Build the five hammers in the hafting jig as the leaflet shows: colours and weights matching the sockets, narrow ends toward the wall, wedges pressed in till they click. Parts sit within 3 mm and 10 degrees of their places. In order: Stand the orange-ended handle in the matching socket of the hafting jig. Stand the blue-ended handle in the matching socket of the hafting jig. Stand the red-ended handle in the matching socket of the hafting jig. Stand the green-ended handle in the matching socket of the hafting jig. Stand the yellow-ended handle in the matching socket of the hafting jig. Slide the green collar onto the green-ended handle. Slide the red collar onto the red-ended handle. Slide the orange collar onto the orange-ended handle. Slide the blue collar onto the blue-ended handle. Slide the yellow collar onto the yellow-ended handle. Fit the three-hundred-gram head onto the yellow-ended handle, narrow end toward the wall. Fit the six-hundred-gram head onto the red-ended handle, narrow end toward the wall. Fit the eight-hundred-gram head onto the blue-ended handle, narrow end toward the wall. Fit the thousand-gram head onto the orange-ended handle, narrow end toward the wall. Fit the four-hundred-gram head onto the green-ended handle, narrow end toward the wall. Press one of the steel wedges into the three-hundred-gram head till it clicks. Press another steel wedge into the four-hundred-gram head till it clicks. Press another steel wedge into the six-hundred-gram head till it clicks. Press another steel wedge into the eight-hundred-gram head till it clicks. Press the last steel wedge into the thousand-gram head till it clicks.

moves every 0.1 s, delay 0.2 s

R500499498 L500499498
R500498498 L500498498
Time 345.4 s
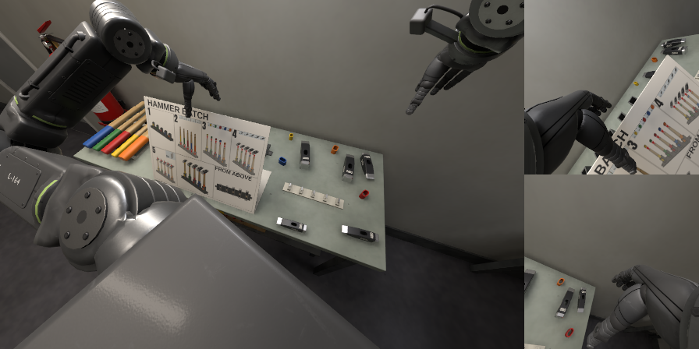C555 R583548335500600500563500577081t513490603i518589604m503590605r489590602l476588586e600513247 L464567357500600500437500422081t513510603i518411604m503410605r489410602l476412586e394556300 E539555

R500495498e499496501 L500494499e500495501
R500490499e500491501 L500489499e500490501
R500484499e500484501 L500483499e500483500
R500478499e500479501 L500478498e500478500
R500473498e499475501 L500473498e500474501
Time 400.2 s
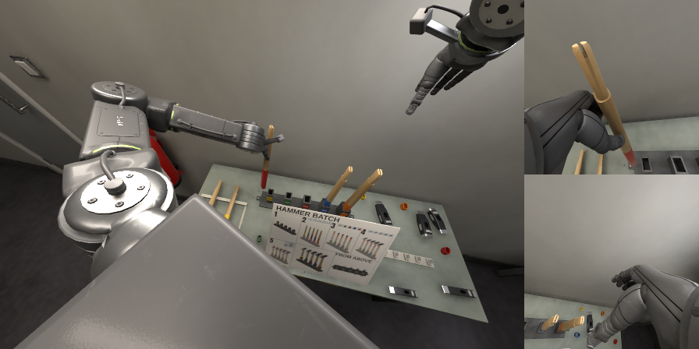C555 R583548334500600500563500577081t513490603i518589604m503590605r489590602l476588586e600513247 L510623361533594497517491402015t513480604i513443605m505462553r491465547l482465543e427556337 E539555

L561501470502520495500e543509514
L560504471502520494500e543511511
L558509475502520493500e541513508
L554513481502519492500e538514505
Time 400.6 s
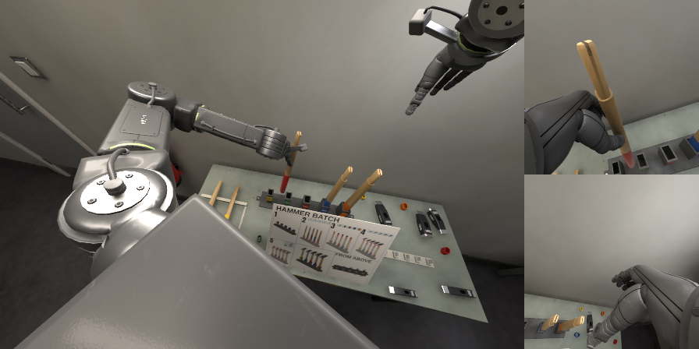C555 R582549334500600500563500577081t513490603i518589604m503590605r489590602l476588586e600513247 L532622352537592491492493401015t513480604i512443605m505462553r491465547l482465543e441559342 E539555

L544516487501515492500
L532515492501510494500
L518510495
hold
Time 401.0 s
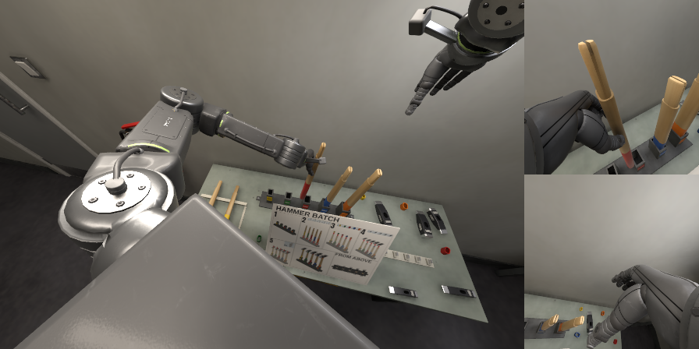C555 R582549334500600500563500577081t513490603i518589604m503590605r489590602l476588586e599513247 L549625346541590484472496404015t512480604i512443605m505462553r491465547l482465543e454564344 E539555

hold
hold
hold
hold
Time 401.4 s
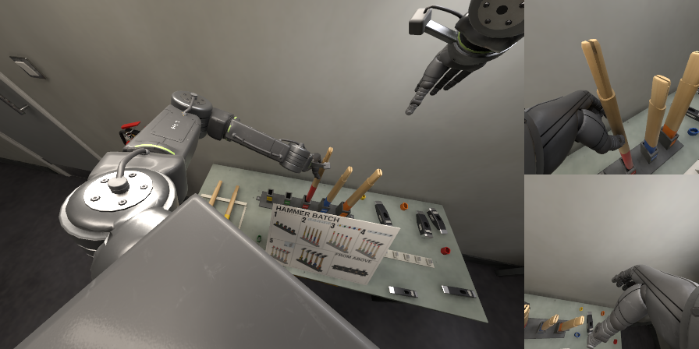C555 R582549334500600500563500577081t513490603i518589604m503590605r489590602l476588586e599512246 L555629344543588482466498406015t512480604i512443605m505462553r491465547l482465543e458566344 E539555

hold
hold
hold
hold
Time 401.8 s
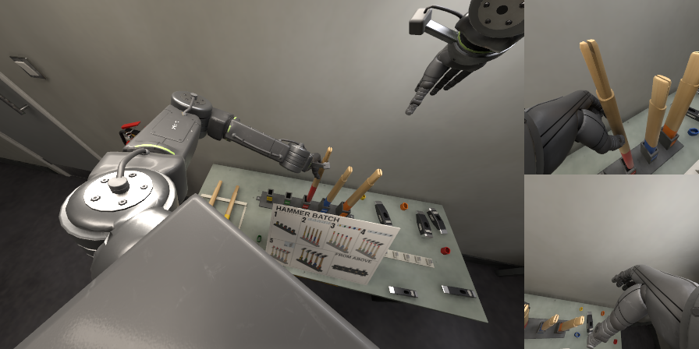C555 R582549334500600500563500577081t513490603i518589604m503590605r489590602l476588586e599513247 L555629344543588482466498406015t512480604i512443605m505462553r491465547l482465543e458566344 E539555

hold
L500499499
L500500500
L500502500
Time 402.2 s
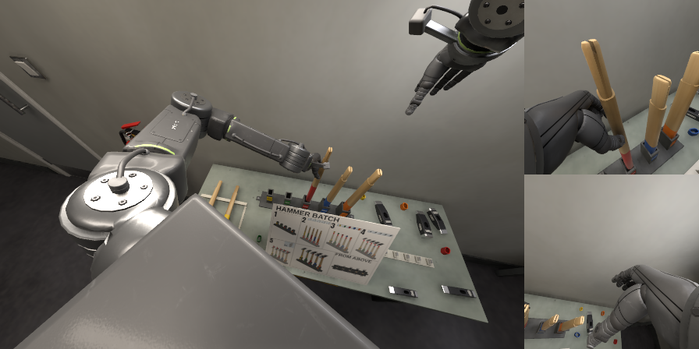C555 R582549334500600500563500577081t513490603i518589604m503590605r489590602l476588586e599513247 L555629344543588482466498406015t512480604i512443605m505462553r491465547l482465543e458566344 E539555

L500504499
L500505499
L500506499
L500506499
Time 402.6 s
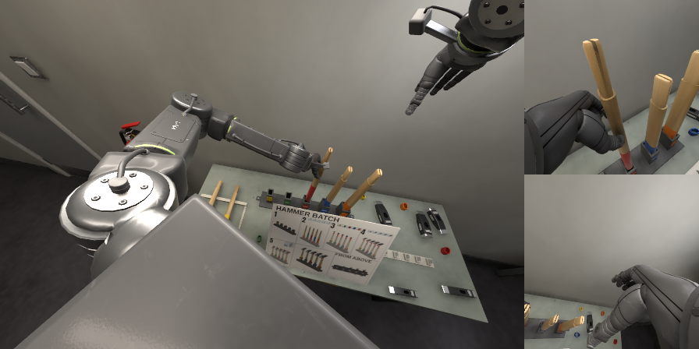C555 R582549334500600500563500577081t513490603i518589604m503590605r489590602l476588586e599513247 L555629345543588482466498406015t512480604i512443605m505462553r491465547l482465543e458566344 E539555

L499507498
L500498498
hold
Lt499485496i502514496r500499500l500499500
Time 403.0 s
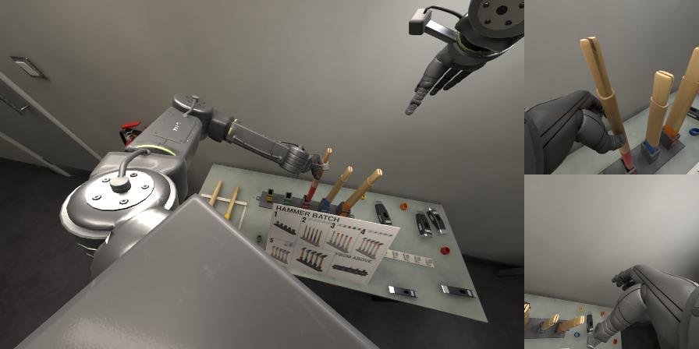C555 R582549334500600500563500577081t513490603i518589604m503590605r489590602l476588586e600513247 L556631345544588482466498406015t513480604i513443605m505462553r491465547l482465543e458568344 E539555

hold
hold
L499498498
L499497498
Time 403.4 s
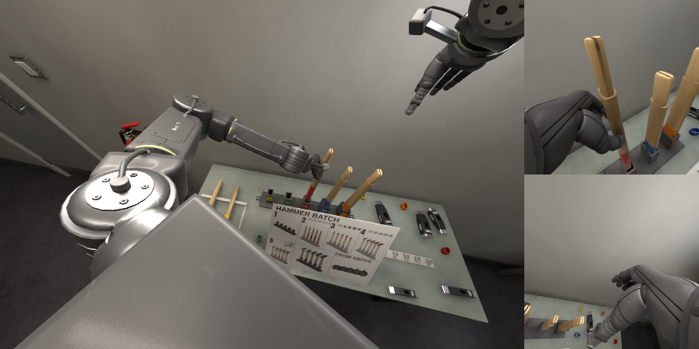C555 R582549334500600500563500577081t513490603i518589604m503590605r489590602l476588586e599513246 L556631345543588482466498406015t512480604i513443605m505462553r492464547l482465543e458567344 E539555

L499494499
L499493499
L499494499
hold
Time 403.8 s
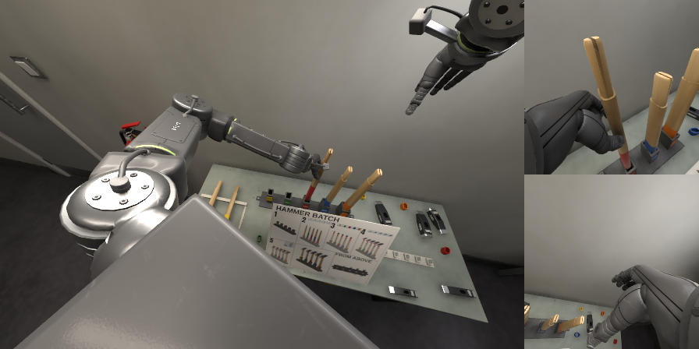C555 R582549334500600500563500577081t513490603i518589604m503590605r489590602l476588586e599513247 L556630345544588482466498406015t511480604i513443605m505462553r492464547l482464543e458567344 E539555

L500498498t503485496
hold
hold
hold
